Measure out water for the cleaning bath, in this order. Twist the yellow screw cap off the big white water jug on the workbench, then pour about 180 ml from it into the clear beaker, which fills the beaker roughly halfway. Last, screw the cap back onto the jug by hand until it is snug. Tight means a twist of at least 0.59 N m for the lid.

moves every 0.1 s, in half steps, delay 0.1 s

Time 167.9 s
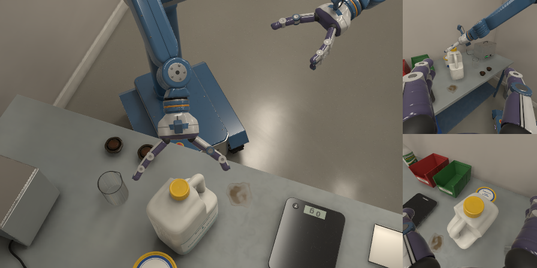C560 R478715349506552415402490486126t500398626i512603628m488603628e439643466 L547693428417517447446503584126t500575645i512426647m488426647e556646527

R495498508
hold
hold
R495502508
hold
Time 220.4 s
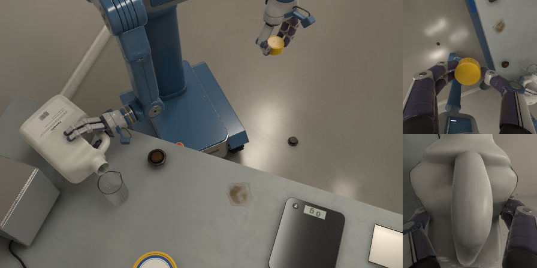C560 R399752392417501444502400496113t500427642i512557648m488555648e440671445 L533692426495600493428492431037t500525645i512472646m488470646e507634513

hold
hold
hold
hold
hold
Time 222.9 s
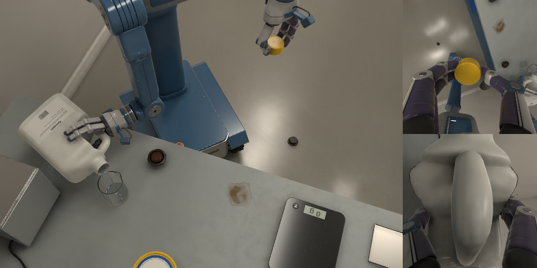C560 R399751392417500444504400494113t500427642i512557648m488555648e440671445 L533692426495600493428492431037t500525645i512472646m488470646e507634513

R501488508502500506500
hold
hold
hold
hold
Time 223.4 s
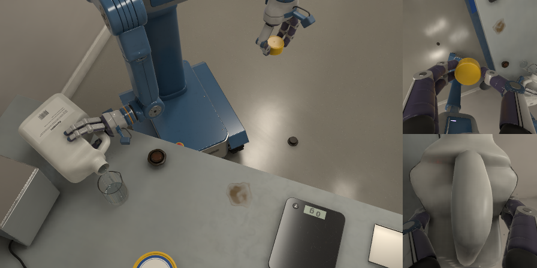C560 R399751392417500444504400493113t500427642i512557648m488555648e440671445 L533692426495600493428492431037t500525645i512472646m488470646e507634513

hold
hold
hold
hold
hold
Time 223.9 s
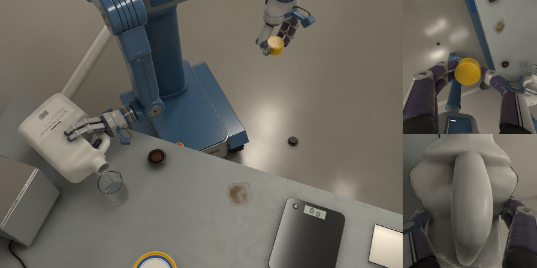C560 R399751392417500444504400493113t500427642i512557648m488555648e440671445 L533692426495600493428492431037t500525645i512472646m488470646e507634513

hold
hold
hold
hold
hold
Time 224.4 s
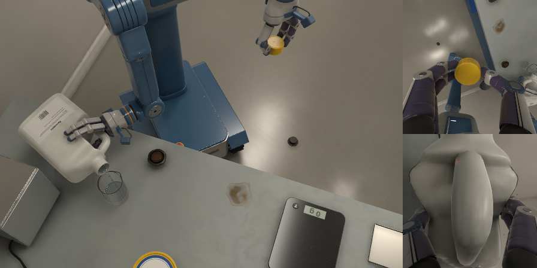C560 R399751392417500444504400493113t500427642i512557648m488555648e440671445 L533692426495600493428492431037t500525645i512472646m488470646e507634513

hold
hold
hold
hold
hold
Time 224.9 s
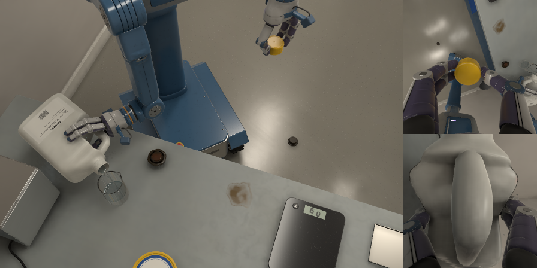C560 R399751392417500444504400493113t500427642i512557648m488555648e440671445 L533692426495600493428492431037t500525645i512472646m488470646e507634513

hold
hold
hold
hold
R501486508
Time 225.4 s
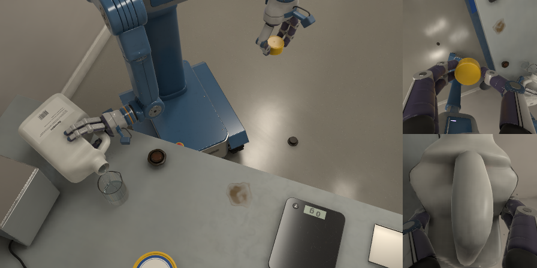C560 R399751392417500444504400493113t500427642i512557648m488555648e440671445 L533692426495600493428492431037t500525645i512472646m488470646e507634513

R501486508504500506500
hold
hold
hold
hold
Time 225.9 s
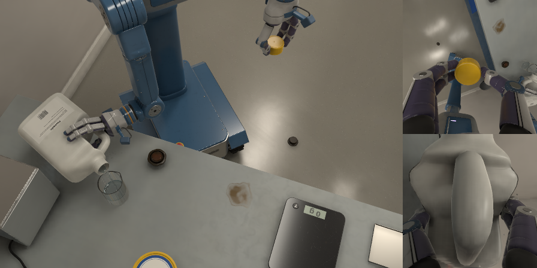C560 R399751392417501444504400492113t500427642i512557648m488555648e440670445 L533692426495600493428492431037t500525645i512472646m488470646e507634513

hold
R501488508
hold
hold
hold
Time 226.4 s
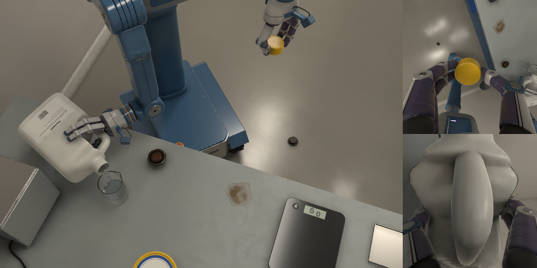C560 R399751392417501444504400492113t500427642i512557648m488555648e440670445 L533692426495600493428492431037t500525645i512472646m488470646e507634513

hold
hold
hold
hold
hold
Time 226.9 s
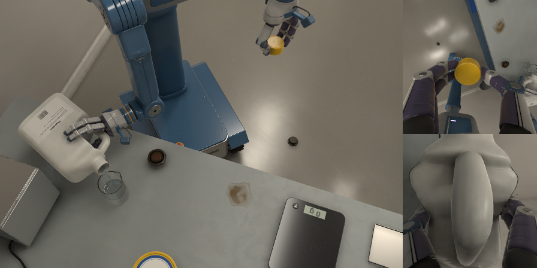C560 R399751392417501444504400492113t500427642i512557648m488555648e440670445 L533692426495600493428492431037t500525645i512472646m488470646e507634513

hold
R501488508
hold
hold
hold
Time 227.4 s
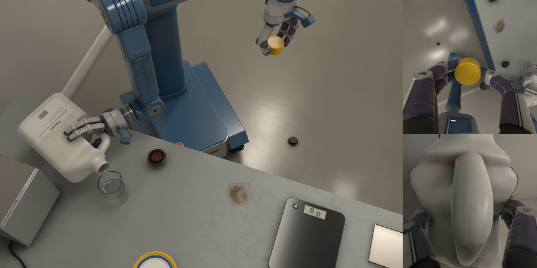C560 R399751392417501444504400492113t500427642i512558648m488555648e440670445 L533692426495600493428492431037t500525645i512472646m488470646e507634513

hold
hold
hold
hold
hold
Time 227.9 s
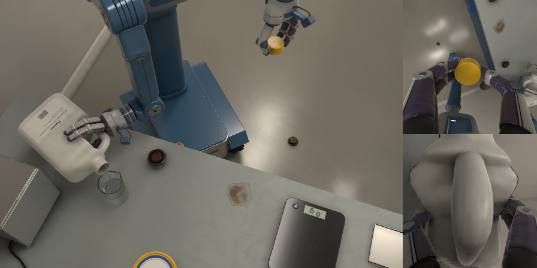C560 R399751392417501444504400492113t500427642i512558648m488555648e440670445 L533692426495600493428492431037t500525645i512472646m488470646e507634513

hold
hold
hold
hold
hold
